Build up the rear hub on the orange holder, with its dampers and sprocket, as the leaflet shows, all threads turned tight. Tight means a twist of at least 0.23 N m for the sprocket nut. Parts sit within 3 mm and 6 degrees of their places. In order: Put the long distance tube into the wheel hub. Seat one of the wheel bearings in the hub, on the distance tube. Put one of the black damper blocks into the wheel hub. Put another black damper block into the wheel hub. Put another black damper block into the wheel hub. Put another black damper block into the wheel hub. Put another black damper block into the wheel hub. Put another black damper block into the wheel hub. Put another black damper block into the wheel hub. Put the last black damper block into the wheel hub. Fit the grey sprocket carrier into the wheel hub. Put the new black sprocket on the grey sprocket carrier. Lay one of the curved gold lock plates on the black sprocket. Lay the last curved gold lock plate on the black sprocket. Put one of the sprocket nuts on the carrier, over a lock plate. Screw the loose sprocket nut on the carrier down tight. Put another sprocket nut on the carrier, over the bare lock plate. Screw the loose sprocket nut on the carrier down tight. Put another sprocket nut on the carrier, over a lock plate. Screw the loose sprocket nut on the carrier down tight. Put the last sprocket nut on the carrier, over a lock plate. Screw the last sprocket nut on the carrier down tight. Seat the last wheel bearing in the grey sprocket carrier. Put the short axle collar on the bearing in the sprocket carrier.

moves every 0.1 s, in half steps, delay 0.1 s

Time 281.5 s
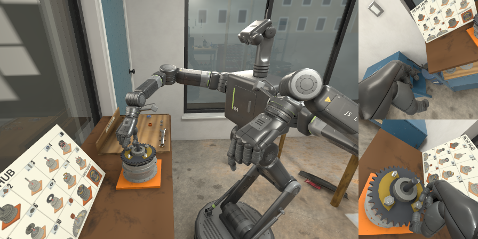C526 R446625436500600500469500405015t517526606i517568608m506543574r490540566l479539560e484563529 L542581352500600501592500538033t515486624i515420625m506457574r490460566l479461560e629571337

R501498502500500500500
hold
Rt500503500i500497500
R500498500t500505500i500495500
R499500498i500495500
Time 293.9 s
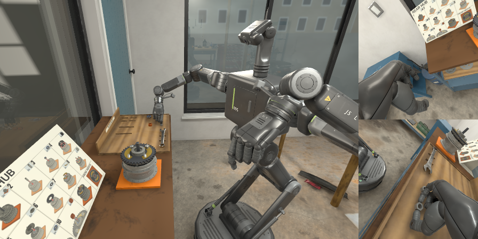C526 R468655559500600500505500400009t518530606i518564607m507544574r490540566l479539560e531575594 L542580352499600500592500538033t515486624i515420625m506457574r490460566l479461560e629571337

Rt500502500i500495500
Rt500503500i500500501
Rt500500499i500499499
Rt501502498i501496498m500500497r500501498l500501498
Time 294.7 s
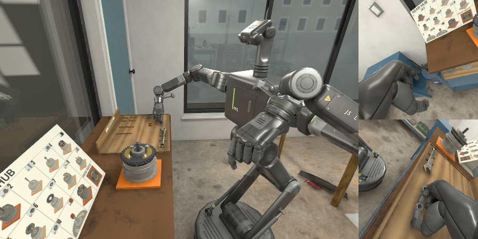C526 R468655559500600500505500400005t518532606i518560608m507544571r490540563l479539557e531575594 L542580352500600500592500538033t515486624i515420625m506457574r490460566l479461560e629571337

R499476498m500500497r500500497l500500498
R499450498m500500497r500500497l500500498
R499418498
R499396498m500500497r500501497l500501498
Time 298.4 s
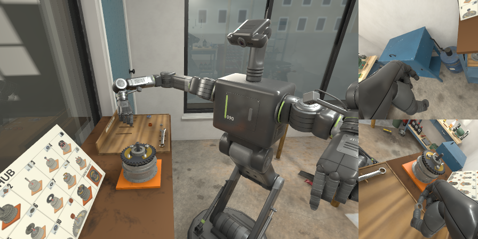C526 R433622485500600500543501410006t518532606i518560608m507545563r490543556l478542550e480575549 L573580325499600500573500568033t515486624i515420625m506457574r490460566l479461560e659571341

R539464391500474500500
R542462387500472500500
R540464388499470498500
R537466387499470498500
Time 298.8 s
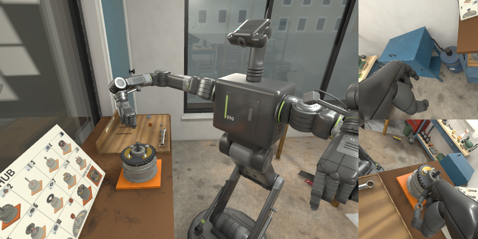C526 R441615464499600501558501419006t517532606i518560608m507545563r490543556l478542550e470570539 L573581324499600500573500568033t515486624i515420625m506457574r490460566l479461560e659571340

R531472384499470498500e447460412
R520480380498472501500
R509488379498472501500
R503498377500472500500
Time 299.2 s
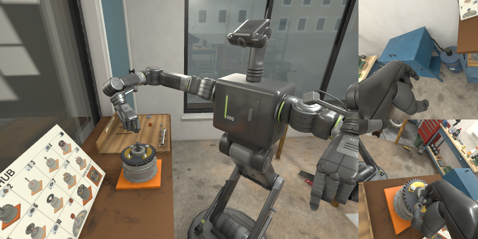C526 R447610440499600500574501433006t517532606i518560608m507545563r490543556l478542550e460562519 L573581324499600500573500568033t515486624i515420625m506457574r490460566l479461560e659572340

R499508382500476500500
R499530409498484501500
R500550442e487512439
R499552476e494510470
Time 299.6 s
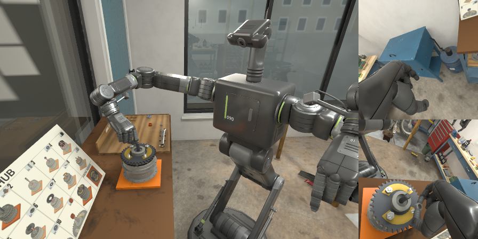C526 R447614419500600501583500444006t517532606i518560608m507545563r490543556l478542550e454562499 L572581324499600500573500568033t515486624i515420625m506457574r490460566l479461560e659572340

R500538496e496510491
R499518503
hold
hold
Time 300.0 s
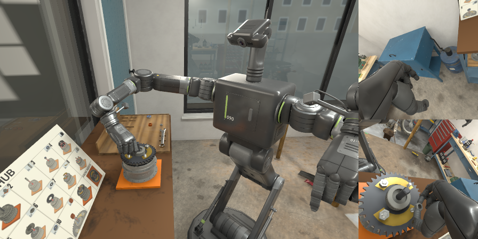C526 R447621417500600500583500444006t517532606i518560608m507545563r490543556l478542550e454564497 L572581324499600500573500568033t515486624i515420625m506457574r490460566l479461560e659571341

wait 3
R500498504
hold
R502500504
hold
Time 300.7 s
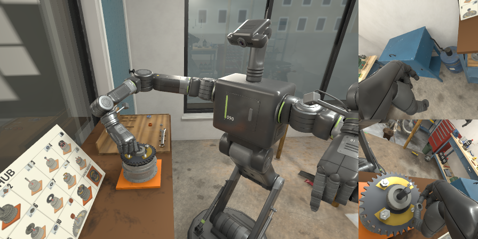C526 R447621417499600500583500444006t517532606i518560608m507545563r490543556l478542550e454564498 L573581324499600500573500568033t515486624i515420625m506457574r490460566l479461560e659571341

hold
hold
R499498503
R496500504501500497500
R496504504
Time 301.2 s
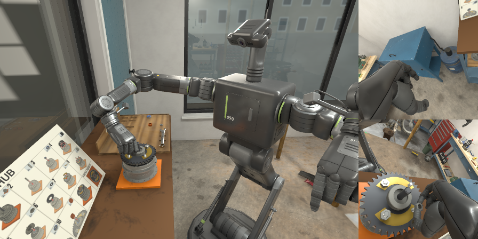C526 R447621418500600500583500444006t517532606i518560608m507545563r490543556l478542550e454564498 L573581324499600500573500568033t515486624i515420625m506457574r490460566l479461560e659571341

R497508504
R501508502
R501508502
R501508502
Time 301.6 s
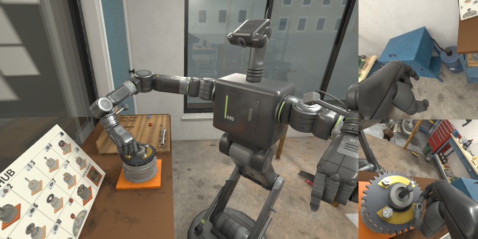C526 R447623418501600500583500444006t517532606i518560608m507545563r490543556l478542550e454565498 L573581324499600500573500568033t515486624i515420625m506457574r490460566l479461560e659571341

R501508502
R499506503
R499504503
R499502503
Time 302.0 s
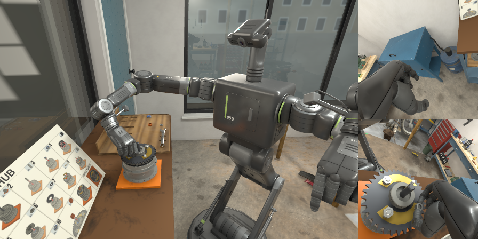C526 R447624418501600500583500444006t517532607i518560608m507545563r490543556l478542550e454566498 L573581324499600500573500568033t515486624i515420625m506457574r490460566l479461560e659571341

R499498503
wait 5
R499498503500520500500
R499498503500542500500
R500498504500556500500
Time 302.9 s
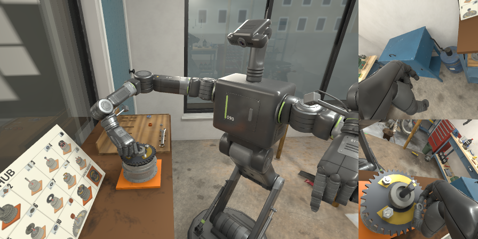C526 R447624418501600500578500437006t517532607i518560608m507545563r490543556l478542550e455566501 L573581324499600501573500568033t515486624i515420625m506457574r490460566l479461560e659571340

R498498505500556500500
R498498505498556501500e513490547
R498498505498552501500
R500498504498534501500
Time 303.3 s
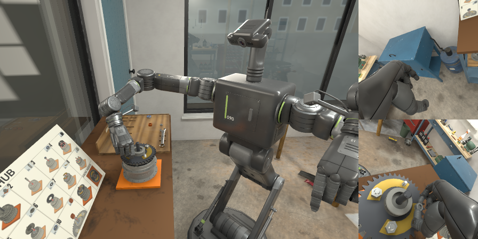C526 R447624418500600500549500413006t517532607i518560608m507545563r490543556l478542550e457564510 L573581324499600500573500568033t515486624i515420625m506457574r490460566l479461560e660571341

hold
hold
hold
R501498502
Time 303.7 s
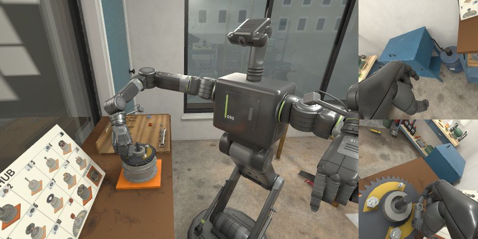C526 R447624418500600499540499408006t517532607i518560608m507545563r490543556l478542550e457564512 L573581324499600500573500568033t515486624i515420625m506457574r490460566l479461560e660571341

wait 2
R499498503
Rt501502499i501495497
Rt500501500i500499500
R500500504t500499500i500501500
Rt500498500i500502500
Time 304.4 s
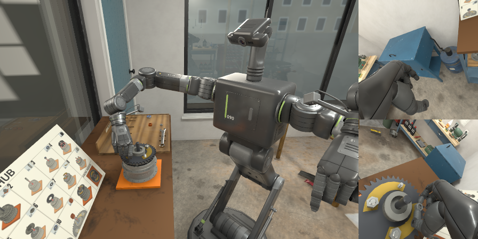C526 R447624418500600500540499408006t517532607i518561609m507545563r490543556l478542550e457564512 L573581324499600500573500568033t515486624i515420625m506457574r490460566l479461560e660571341

Rt500497500i500502500
Rt500497500i500502500
Ri500502500
hold
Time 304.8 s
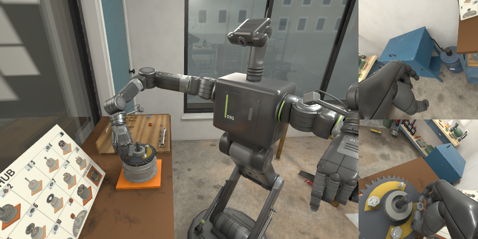C526 R447625418500600500540500408011t517529607i518564609m507545563r490543556l478542550e457564512 L573581324499600500573500568033t515486624i515420625m506457574r490460566l479461560e660571341

Ri500502500m500499503r500498502l500499502
Rm500499506r500497504l500499503
R496498496500496500500i500500499m500500506r500498506l501498506
R488498481502480499500m500500506l501499503
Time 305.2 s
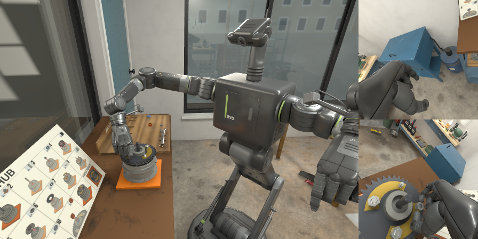C526 R446625418500600500540500409012t517528607i518566608m507544568r490540560l478540554e457564512 L573581324499600500573500568033t515486624i515420625m506457574r490460566l479461560e660571341

R491498473502466499500m500500505
R510498475500458500500m499499504r500500502l500500502
R529500490500458500500t501501500r500500502
R537498511500460500500t501501499m500500501r500500502
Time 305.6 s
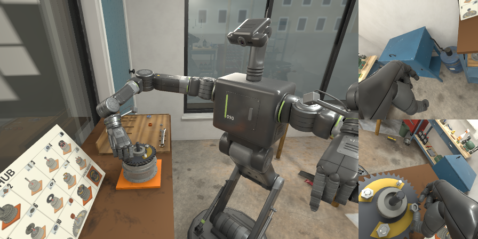C526 R447625414500600500563500422013t515527607i518565608m506543574r490540563l478540557e455565502 L572581324499600500573500568033t515486624i515420625m506457574r490460566l479461560e660571341

R532498529500466500500t503502499r500500502l500500502e500498504
R522500538502478499500
R502498535t505503498l501500501
R478498527t502502499l501499501
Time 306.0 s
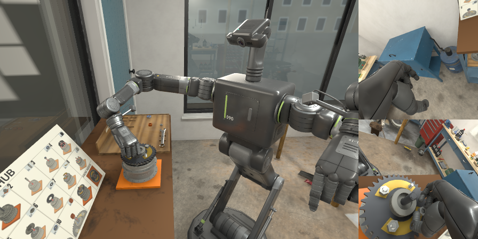C526 R450625420500600501575500433011t518528607i518565608m506544574r490540565l478540559e455566505 L573581324499600500573500568033t515486624i515420625m506457574r490460566l479461560e659571341

R465498511t501501499
R462500492t499500500
R471500474
R483500462i499497499
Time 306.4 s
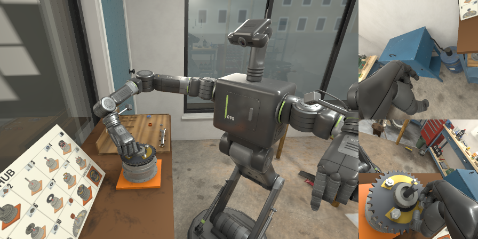C526 R445624420501600501575500434013t518529606i518570609m506544574r490540566l479539560e455566501 L573581324499600500573500568033t515486624i515420625m506457574r490460566l479461560e659571341

R501500462i499494498
R522500473i500496499e499492485
R535498494i500499500e503490510
R537498515i500501500e505492527
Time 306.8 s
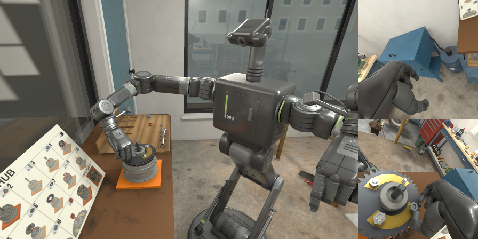C526 R447625414500600501574501433012t516528607i518564607m506544574r490540566l479539560e454565498 L572581324499600500573500568033t515486624i515420625m506457574r490460566l479461560e660570341

R531500531
R521500541
R505500540t508502498
R479498526
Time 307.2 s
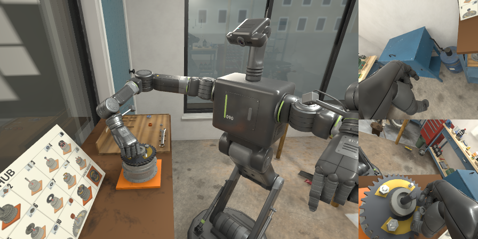C526 R450625420500600501574500433011t518529606i518565607m506544574r490540566l479539560e455566505 L572581324499600500573500568033t515486624i515420625m506457574r490460566l479461560e660571341

R466498508t501500500
R463500489t499500501
R470500472
R483500462i500496499
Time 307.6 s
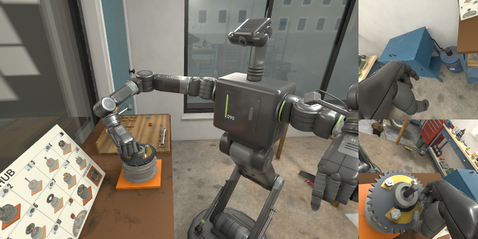C526 R445624419500600501575500433013t518529607i517570609m506544574r490540566l479539560e455566501 L573581324499600500573500568033t515486624i515420625m506457574r490460566l479461560e660571341

R503502465e496492470
R524500477i500496499
R535498494i499500500
R538496512r500500501
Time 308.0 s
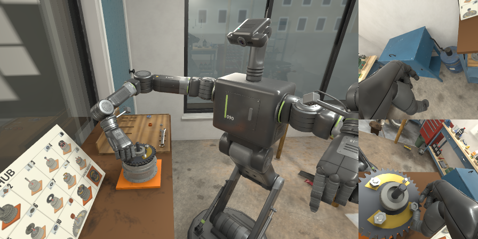C526 R447625414500600501574501433012t516527607i518564607m506544574r490540566l479539560e454565498 L572581324500600501573500568033t515486624i515420625m506457574r490460566l479461560e660571341

R530498529i500501500
R518498540t504502498
R503498537t505503497
R479496524t502501499
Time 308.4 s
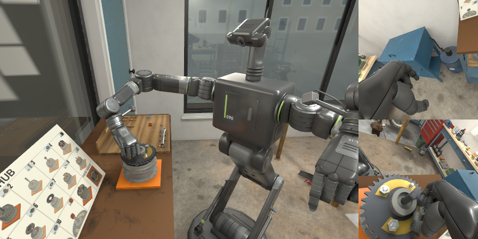C526 R450625420500600501574500433011t517529606i518565607m506544574r490540566l479539560e455566505 L573581324499600500573500568033t515486624i515420625m506457574r490460566l479461560e660571341

R464498509t501500500
R463500489t499500501
R471500474i500499500
R484500463t499500500e495492462
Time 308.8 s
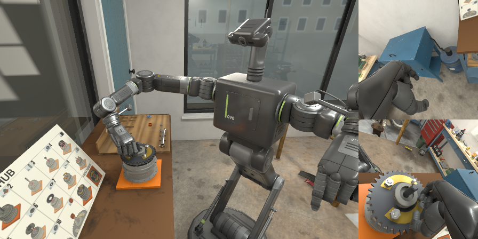C526 R445624419500600501575500433013t518529606i517570609m506544574r490540566l479539560e455567501 L573581324499600500573500568033t515486624i515420625m506457574r490460566l479461560e660571341

R503502465i500495499
R523500475i500496499
R535498494i500499500
R536496513
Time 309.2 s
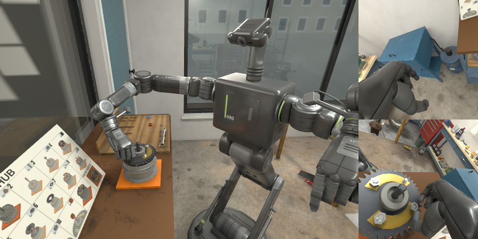C526 R447625414500600501574501433012t515528607i518564608m506544574r490540566l479539560e454565498 L572581324499600500573500568033t515486624i515420625m506457574r490460566l479461560e660571341

R530498529t502501500i500501500
R521500541t506501499
R505500540t508502498
R478496527
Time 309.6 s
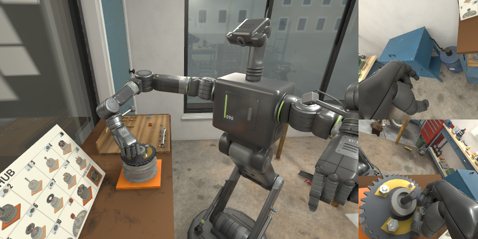C526 R450625420500600501574500433012t518528606i518565608m506544574r490540566l479539560e455566505 L572581324499600500573500568033t515486624i515420625m506457574r490460566l479461560e660571341

R464498509t501501500
R463500489t499500501
R470502475e495496467
R477500467t499500500e495492464
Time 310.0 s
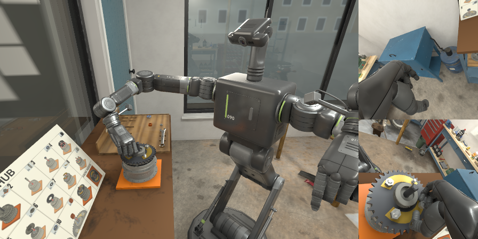C526 R446625420501600501575500434013t518529607i518570609m506544574r490540566l479539560e455567503 L573581324499600500573500568033t515486624i515420625m506457574r490460566l479461560e660571341

R486502471i500494498
Ri500495499
Ri500499500
hold
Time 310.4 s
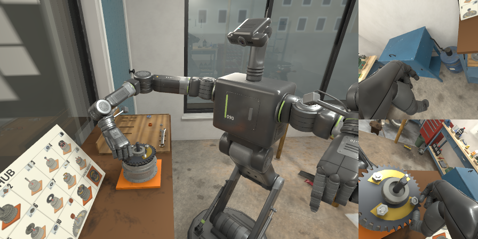C526 R443625415500600501574500433011t518529606i518564608m506544574r490540566l479539560e454566497 L572581324499600500573500568033t515486624i515420625m506457574r490460566l479461560e660571341

R503496501i500501500
hold
hold
hold
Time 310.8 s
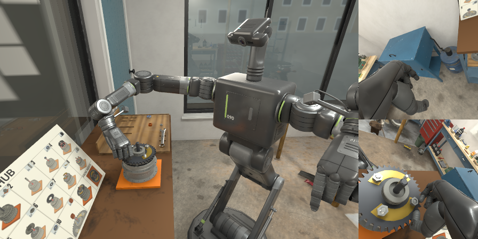C526 R443625415500600501574500433011t518529606i518565608m506544574r490540566l479539560e454566497 L572581324499600500573500568033t515486624i515420625m506457574r490460566l479461560e660571341

R500500500
hold
R500498500
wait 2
R523498493
R541500488
R545498500
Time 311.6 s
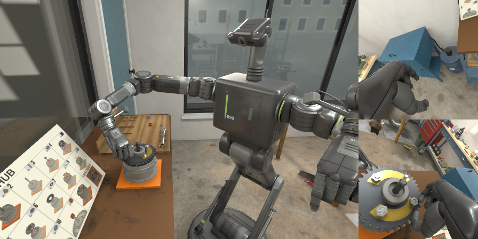C526 R446625414500600501574500433011t518529606i518565608m506544574r490540566l479539560e454566497 L572581324499600500573500568033t515486624i515420625m506457574r490460566l479461560e660571341

R534498519
R522500536
R511500544t508502498
R490498534t507503497
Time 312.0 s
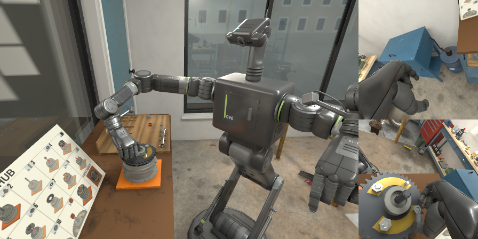C526 R449625418500600501574500433012t515527608i518565608m506544574r490540566l479539560e455566504 L572581324500600501573500568033t515486624i515420625m506457574r490460566l479461560e660571341

R468498516t502501499
R462502495t499500500e496496479
R468502476
R478500464
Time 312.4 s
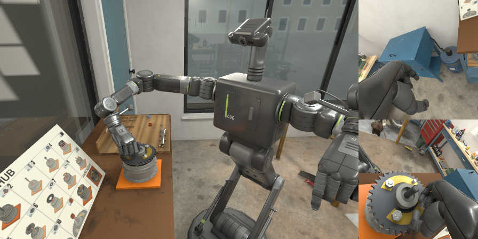C526 R446625420501600501575500434012t518529606i518568608m506544574r490540566l479539560e455566501 L573580324499600500573500568033t515486624i515420625m506457574r490460566l479461560e660571341

R495502462i500495499
R520500472
R534498487i500499500
R538496508
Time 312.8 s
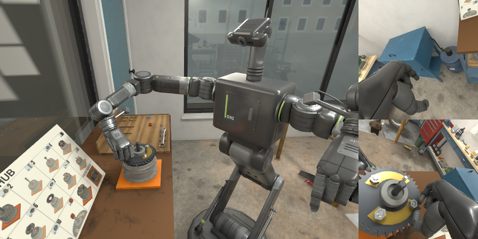C526 R446625413501600501574500433011t517528606i518565608m506544574r490540566l479539560e454566497 L572581324500600500573500568033t515486624i515420625m506457574r490460566l479461560e660571341

R532498524t501501500i500501500
R522500538
R509500545t509501500e506496539
R492498538t511502499
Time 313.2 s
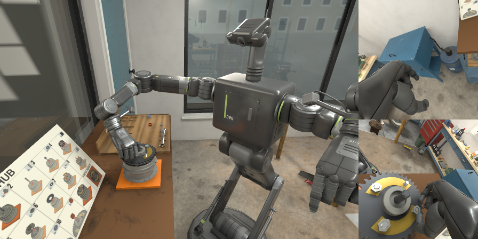C526 R449625418500600501574500433013t513527607i518566608m506544574r490540566l479539560e455566504 L572581324500600501573500568033t515486624i515420625m506457574r490460566l479461560e660571341

R471496517t504501499
R463498494t499500500
R468502476
R478502462i499498500
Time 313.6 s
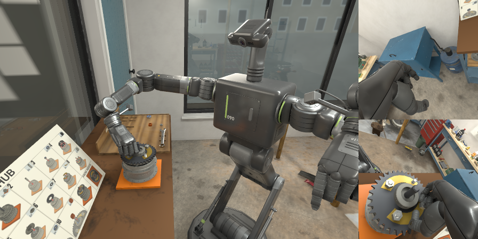C526 R446625420501600501575500434012t519529607i518568608m506544574r490540566l479539560e455566501 L573580324499600500573500568033t515486624i515420625m506457574r490460566l479461560e659571341

R495504462
R520500472i500496499
R534498487i500499500
R539496507e504492521
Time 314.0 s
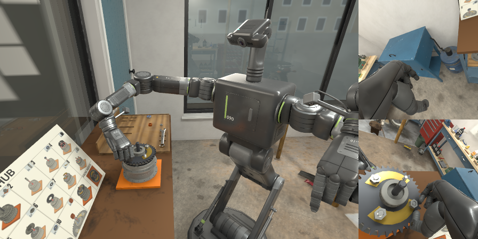C526 R446626413501600501574500433011t518528607i517565608m506544574r490540566l479539560e454566497 L572581324500600501573500568033t515486624i515420625m506457574r490460566l479461560e659571341

R532498524i500501500e506490535
R522498538t504502499
R509500545t509502498
R491498536t510503498
